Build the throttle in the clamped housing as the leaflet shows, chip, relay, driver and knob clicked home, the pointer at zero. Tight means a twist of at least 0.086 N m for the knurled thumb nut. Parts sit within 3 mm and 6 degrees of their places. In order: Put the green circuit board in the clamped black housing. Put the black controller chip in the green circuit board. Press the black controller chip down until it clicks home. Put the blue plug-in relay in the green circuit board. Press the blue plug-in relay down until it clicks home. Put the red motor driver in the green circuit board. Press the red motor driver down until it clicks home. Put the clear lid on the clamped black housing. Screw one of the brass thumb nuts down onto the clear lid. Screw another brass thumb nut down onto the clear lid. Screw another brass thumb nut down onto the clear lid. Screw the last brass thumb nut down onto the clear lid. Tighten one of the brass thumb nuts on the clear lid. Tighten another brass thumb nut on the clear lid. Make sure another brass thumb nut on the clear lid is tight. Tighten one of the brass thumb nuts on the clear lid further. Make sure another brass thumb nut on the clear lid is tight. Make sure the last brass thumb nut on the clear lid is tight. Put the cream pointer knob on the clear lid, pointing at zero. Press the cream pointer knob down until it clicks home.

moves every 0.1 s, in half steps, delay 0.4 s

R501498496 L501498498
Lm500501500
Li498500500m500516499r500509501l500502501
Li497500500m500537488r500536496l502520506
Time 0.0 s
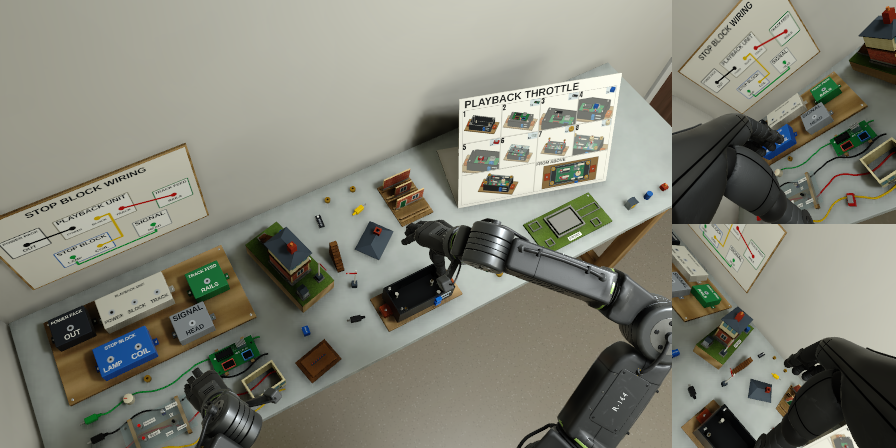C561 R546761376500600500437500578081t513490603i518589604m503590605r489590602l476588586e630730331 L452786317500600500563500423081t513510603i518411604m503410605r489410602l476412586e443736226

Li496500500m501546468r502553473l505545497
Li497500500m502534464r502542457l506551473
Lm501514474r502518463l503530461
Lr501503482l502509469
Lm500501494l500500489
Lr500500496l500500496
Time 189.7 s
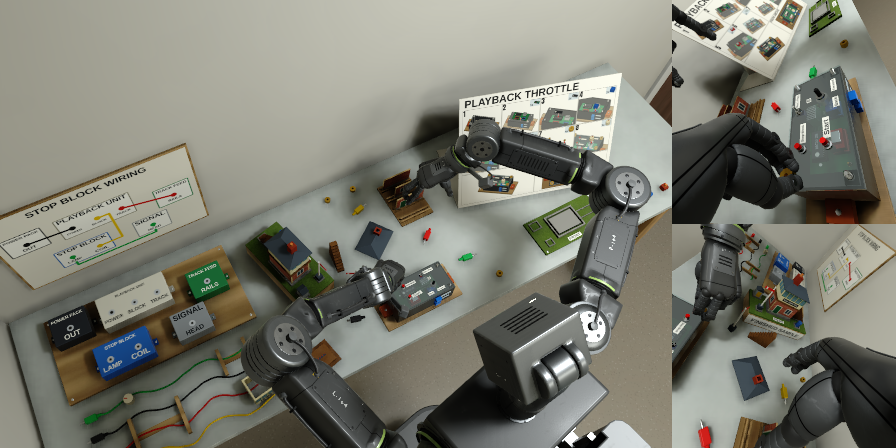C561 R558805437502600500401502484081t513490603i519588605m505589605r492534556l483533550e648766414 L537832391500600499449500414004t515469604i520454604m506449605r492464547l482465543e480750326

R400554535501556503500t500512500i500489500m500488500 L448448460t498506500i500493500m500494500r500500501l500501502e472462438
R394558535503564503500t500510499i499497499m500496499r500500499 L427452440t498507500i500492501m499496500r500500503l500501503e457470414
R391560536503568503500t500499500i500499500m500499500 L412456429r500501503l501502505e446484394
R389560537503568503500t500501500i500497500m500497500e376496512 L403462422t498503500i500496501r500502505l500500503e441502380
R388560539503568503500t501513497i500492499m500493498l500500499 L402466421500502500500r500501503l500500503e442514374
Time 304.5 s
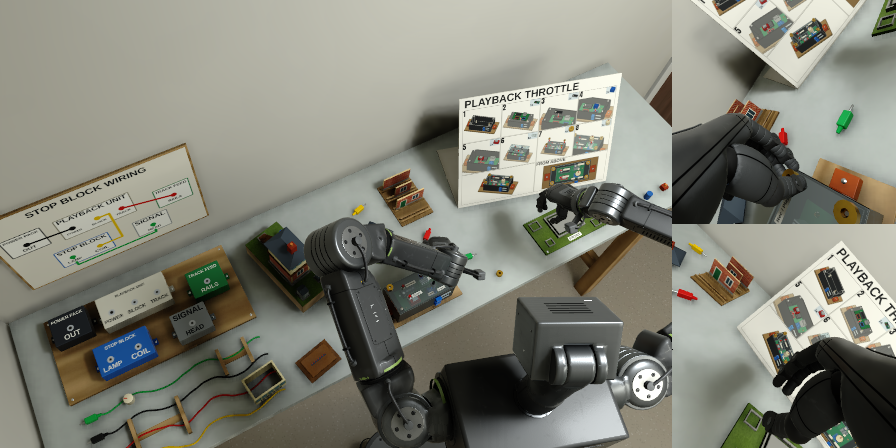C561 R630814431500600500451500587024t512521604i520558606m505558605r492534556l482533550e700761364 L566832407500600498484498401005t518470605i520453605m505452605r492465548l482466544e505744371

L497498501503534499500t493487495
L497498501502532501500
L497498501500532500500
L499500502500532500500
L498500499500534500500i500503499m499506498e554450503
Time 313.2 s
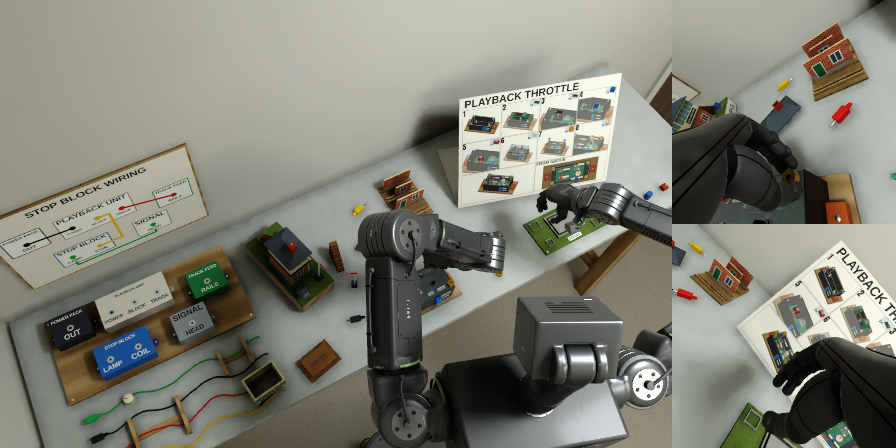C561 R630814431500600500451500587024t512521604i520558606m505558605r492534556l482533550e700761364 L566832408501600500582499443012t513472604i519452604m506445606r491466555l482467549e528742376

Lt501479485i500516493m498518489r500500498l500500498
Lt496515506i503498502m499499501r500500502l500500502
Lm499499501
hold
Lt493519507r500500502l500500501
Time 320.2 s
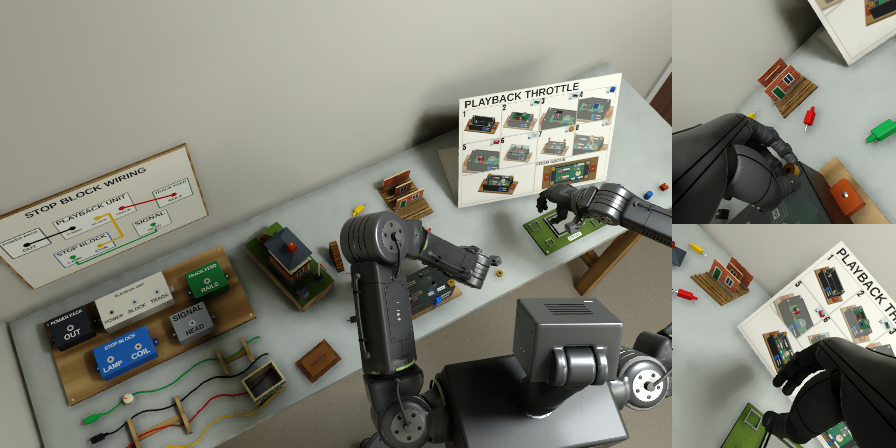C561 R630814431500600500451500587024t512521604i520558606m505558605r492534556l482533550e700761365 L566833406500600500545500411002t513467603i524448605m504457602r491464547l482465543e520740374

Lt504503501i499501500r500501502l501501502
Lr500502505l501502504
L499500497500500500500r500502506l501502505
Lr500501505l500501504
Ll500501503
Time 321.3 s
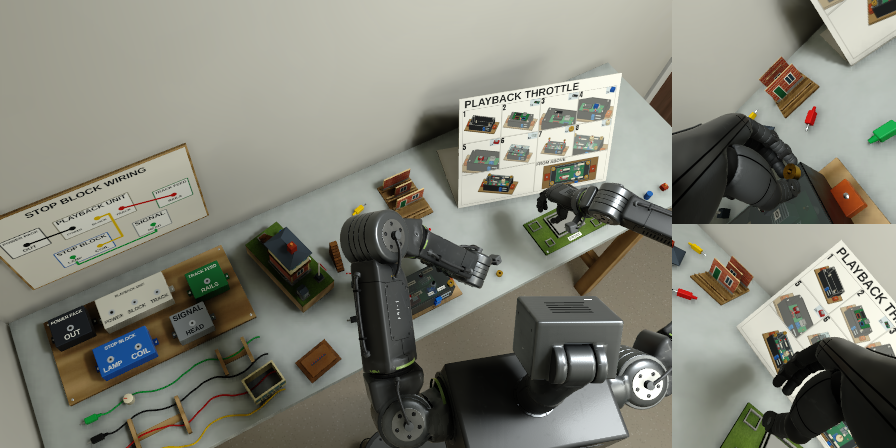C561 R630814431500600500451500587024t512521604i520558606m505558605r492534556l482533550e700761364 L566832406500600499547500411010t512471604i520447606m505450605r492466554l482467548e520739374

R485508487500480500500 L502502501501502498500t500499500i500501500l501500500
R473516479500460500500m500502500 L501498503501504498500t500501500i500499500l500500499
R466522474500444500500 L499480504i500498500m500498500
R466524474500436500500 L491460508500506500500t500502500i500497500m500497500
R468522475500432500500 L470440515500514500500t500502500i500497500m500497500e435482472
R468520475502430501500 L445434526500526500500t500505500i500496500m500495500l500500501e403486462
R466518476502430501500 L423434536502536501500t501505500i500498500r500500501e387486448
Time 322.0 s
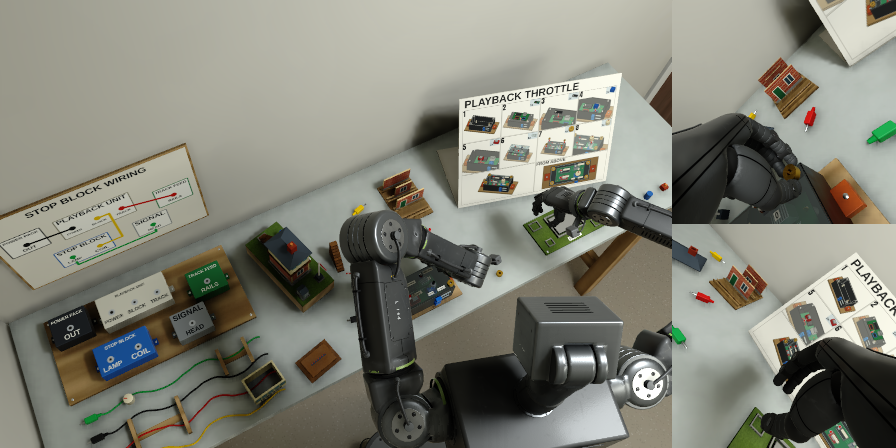C561 R627816429500600500439500579028t512519605i520560606m505560605r492534556l482533550e700761365 L566832407500600499545499411011t512472604i520446606m505449605r492466554l482467548e520739374

R468518477500430500500 L413440541503540499500t501504500m500497500l501500501
R471518478499430502500 L420450537502536501500l501500501e400504446
R473518479499428502500 L436462529500526500500r500500501e417518458
R473520479499428502500 L460476519500516500500t500501500e447518476
R471520478500428500500 L480488508i500501499
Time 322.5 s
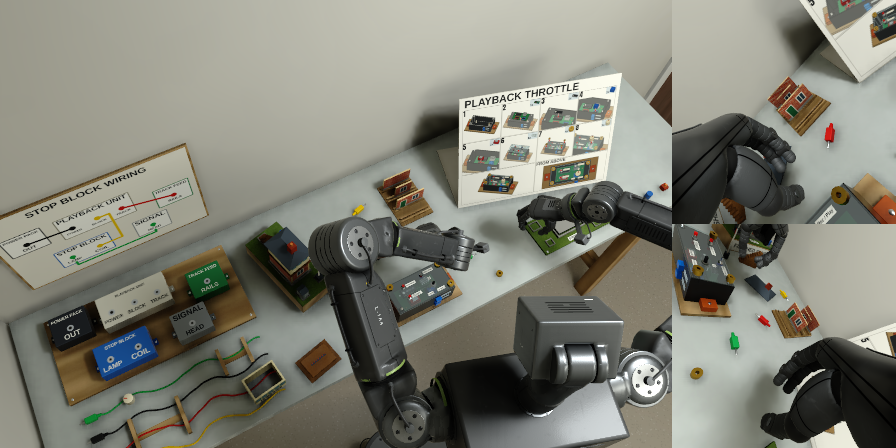C561 R621821424500600500409500541029t512519605i520560606m505560605r492534556l482533550e698763368 L557820412500600500531500405022t512477604i520442606m505443605r492466554l482467549e507736367

R470520475500430500500
R470520475502430501500e453510546
R469522473502430501500
R467522472500432500500
R467522472500438500500
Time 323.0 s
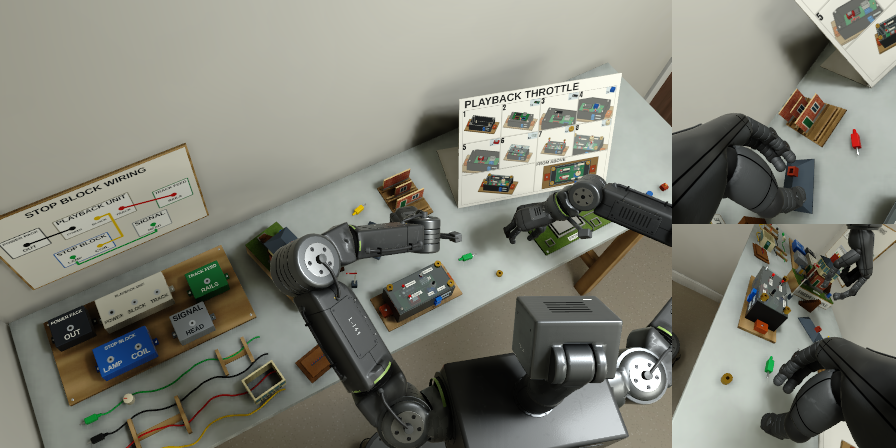C561 R615825420500600500400500490029t512519605i520560606m505560605r492534556l482533550e692766376 L547814417500600500516499401024t513479604i520443605m505442605r492466555l482467550e491737359

R470520475500448500500
R480514483500466500500
hold
R497502495500494500500
R499498497
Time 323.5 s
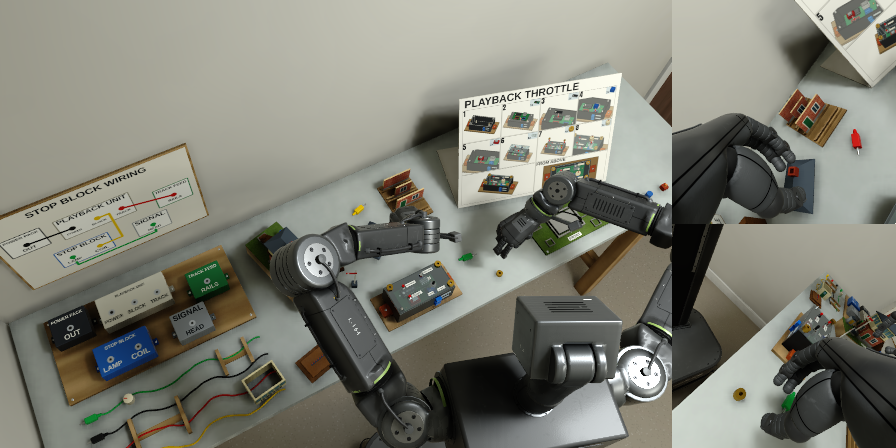C561 R609829416500600500415500448029t512519605i520560606m505560605r492534556l482533550e683769385 L547814417500600500516500401024t513479604i520443605m505442605r492466555l482467550e491737359

hold
hold
hold
hold
R501498498
hold
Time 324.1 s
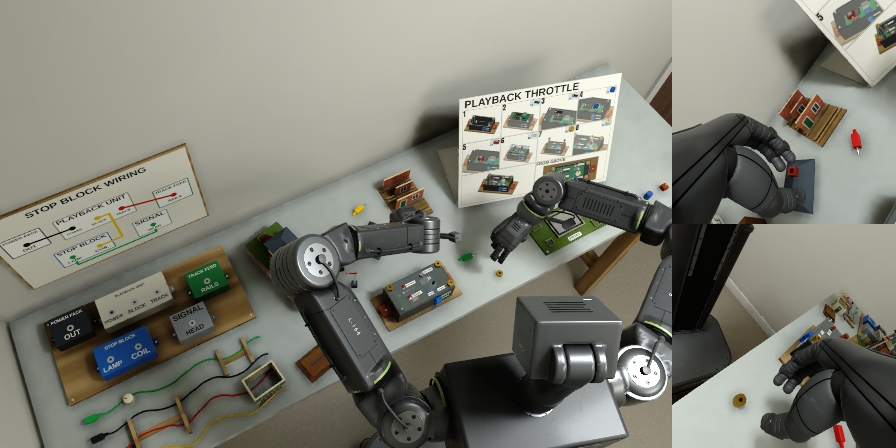C561 R607831414500600500424500435029t512519605i520560606m505560605r492534556l482533550e679770387 L547814417500600500516500401024t513479604i520443605m505442605r492466555l482467550e491737359

hold
R501502496
R502514488
R501528477e503508499
R503546472e503510499
R503558472
R502564480
R500562487
R500552494
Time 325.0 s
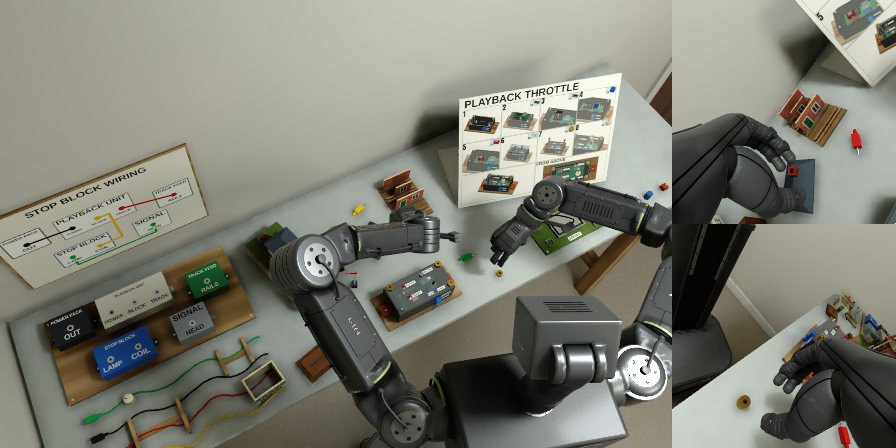C561 R607834412500600500424500436029t512519605i520560606m505560605r492534556l482533550e680771387 L547814417500600500516500401024t513479604i520443605m505442605r492466555l482467550e491737359

R499538496
R499522496
R499510496
hold
hold
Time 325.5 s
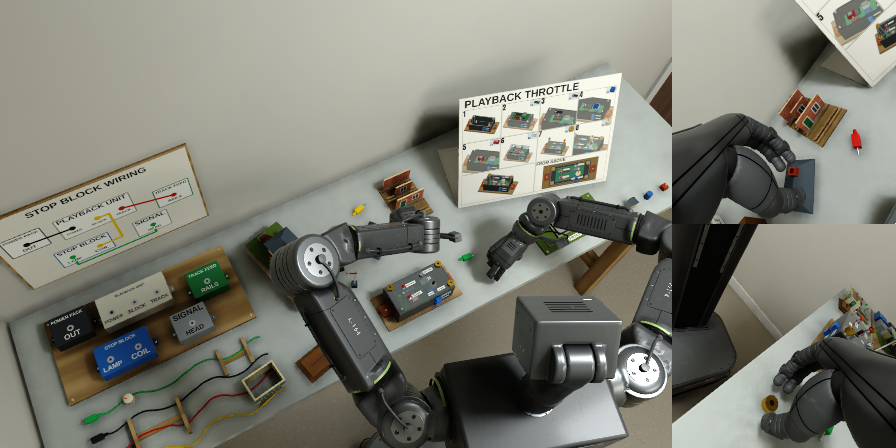C561 R607847409500600500424500436029t512519605i520560606m505560605r492534556l482533550e680775387 L547814417500600500516500401024t513479604i520443605m505442605r492466555l482467550e491737359

hold
Rt500507500i500494500m500495500
hold
Rt500507500i500494500m500495500
Rt500506500i500494500m500495500
Rt500506499i500494499m500495500
Rt500507499i500494499m500495500
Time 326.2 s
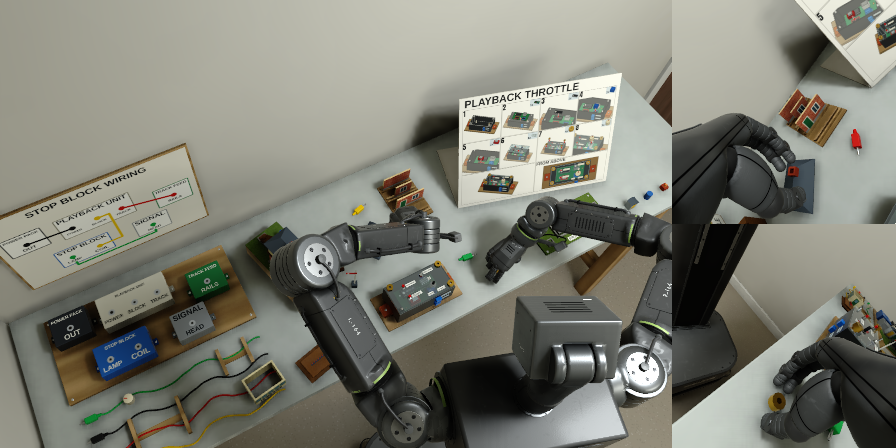C561 R607849409500600500424500436026t512520605i520558606m505559605r492534556l482533550e679777387 L547814417500600500516500401024t513479604i520443605m505442605r492466555l482467550e491737359

Rt500502499i500496500m500495500
Rt501505498i500498499m500498499r500500499
Rt501510497i499497499m500497498r500500498l500500499
Rt502515495i499496498m500496497r500500497l500500498
Rt501513496i499495498
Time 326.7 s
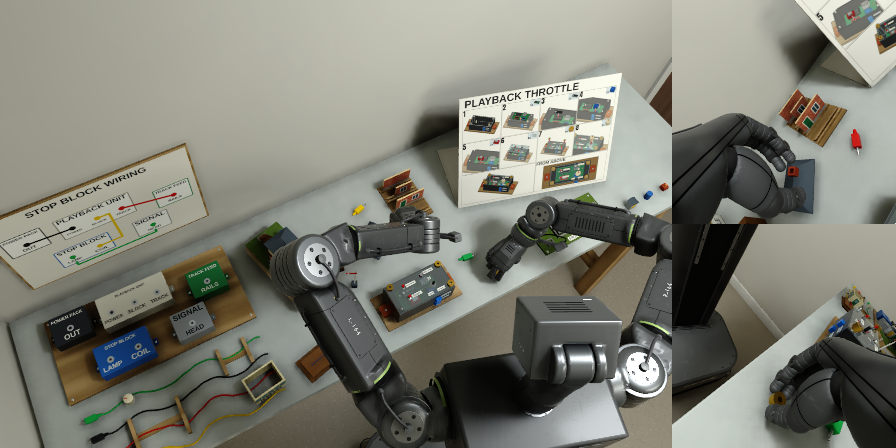C561 R607849409500600500424500436011t512528605i520550605m505552605r492534556l482533550e679777387 L547814417500600500516500401024t513479604i520443605m505442605r492466555l482467550e491737359

Ri499494498m499494497r500500498l500500498
Rr500500498l501500498
Rr500500498
Rr500500498l500500498
hold
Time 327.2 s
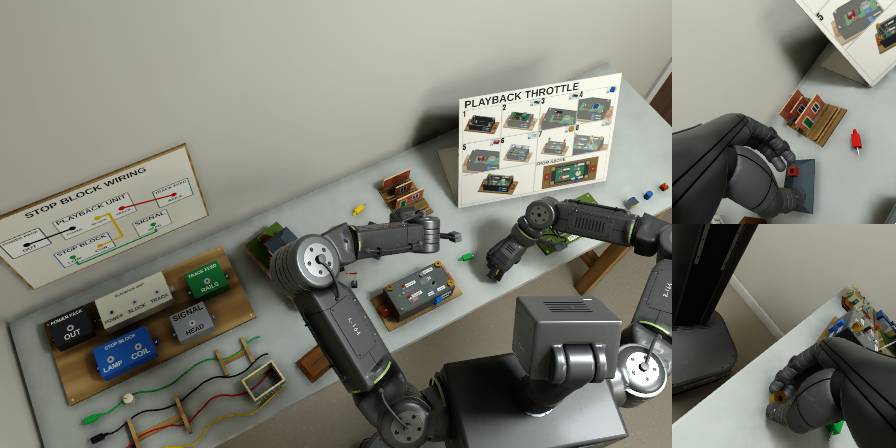C561 R607849409500600500424500436008t513530604i520549605m506552605r492534553l482533548e679777387 L547814417500600500516500401024t513479604i520443605m505442605r492466555l482467550e491737359

R500496500m500494498r500500498l500500498 L497496497
R498480499 L483486494502504501500
R497460497 L467470491502512501500
R487436494r500501499l500501499e500468500 L446452486500522500500e432514444
R476420490 L430438483500530500500e417520426
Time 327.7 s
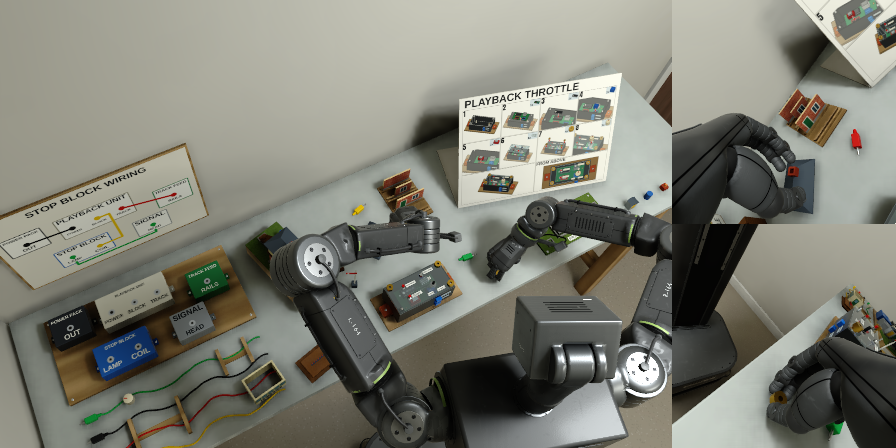C561 R607849409500600500424500436008t512529604i520549605m505551605r492534550l482533545e679777387 L547814417500600500516500401024t513479604i520443605m505442605r492466555l482467550e491737359

R461404485 L420428482500536500500
R449396481501502498500r499501499l500501499 L416426481502538501500
R446398480 L426432482502534501500
R447406481 L440444484500526500500
R455420483e473462510 L463464490500516500500
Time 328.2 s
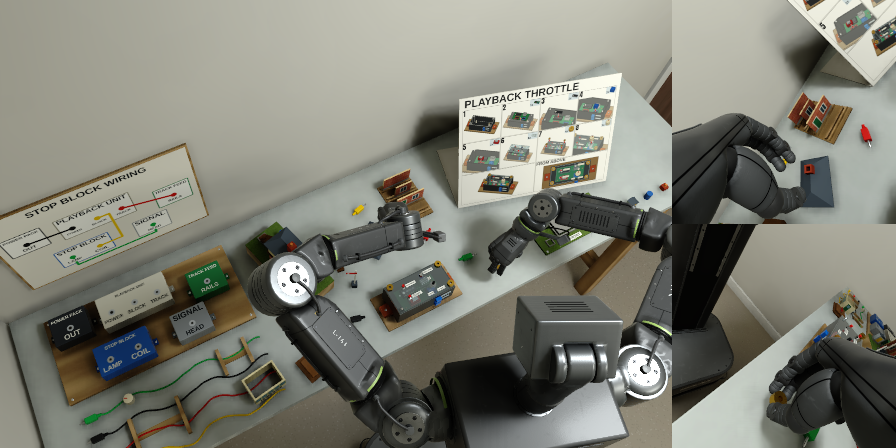C561 R605838408500600500423500436008t512529604i520549605m505551605r492534548l482534543e680773387 L538806416500600500503500400024t513479604i520443605m505442605r492466555l482467550e481738351

R465436486e477464507
R478460491e484478505
L501496498
hold
hold
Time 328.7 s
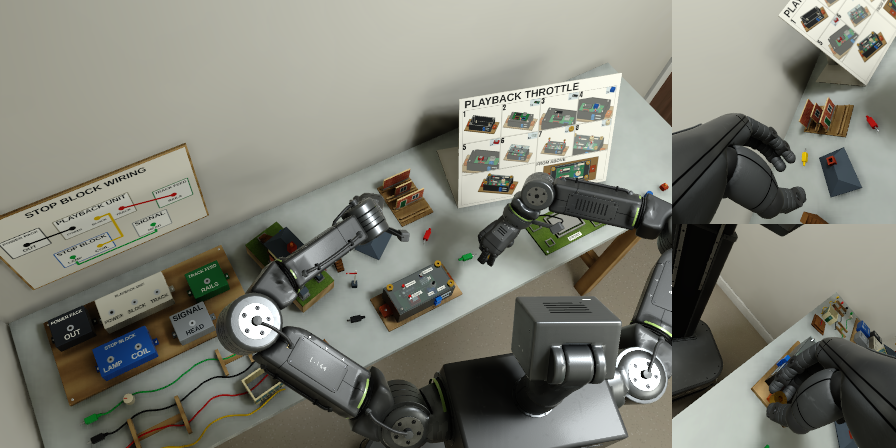C561 R595820405501600501423501436008t512529604i520549605m505551605r491535547l482535543e676764389 L525794413500600501484501401024t513479604i520443605m505442605r492466555l482467550e469742335

hold
L501500498
hold
hold
R503500499 L503500499
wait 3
B500500501
B499500507
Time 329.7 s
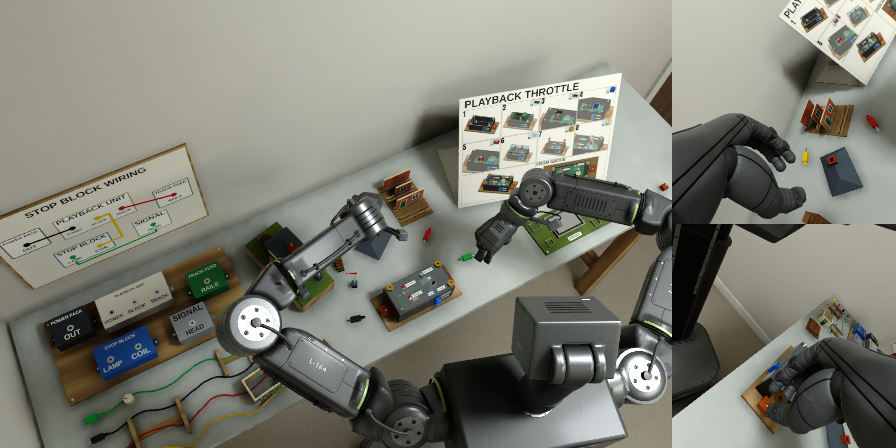C561 R592815404501600500423501436008t512529604i520549605m505551605r491535547l482535543e674761389 L524794413500600500483501402024t513479604i520443605m505442605r492466555l482467550e468743334

B496500520
B494499535
B491499547
Rt502511497i498494498r500501499 B489499557
B488499565
B488498571
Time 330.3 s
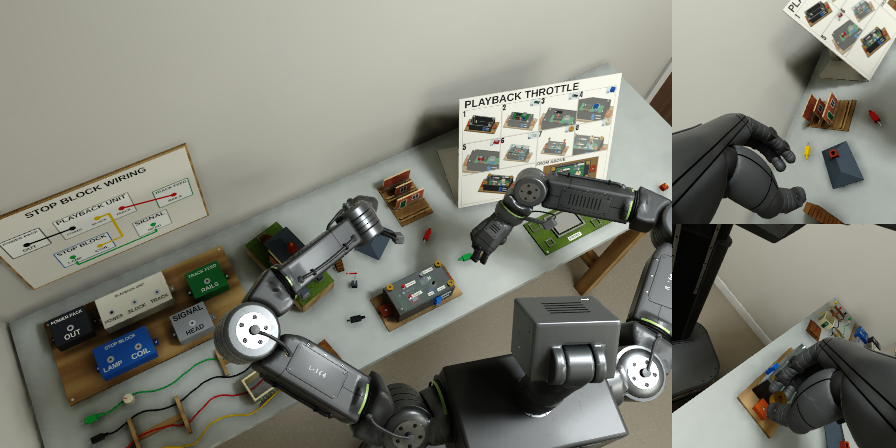C561 R588815404501600500426500433008t512529604i520549605m505551605r491535547l482535543e672761391 L520794410500600500487500401024t513479604i520443605m505442605r492466555l482467550e468743331

B487498572
B487498570
B488498566
B489499559
B491499549
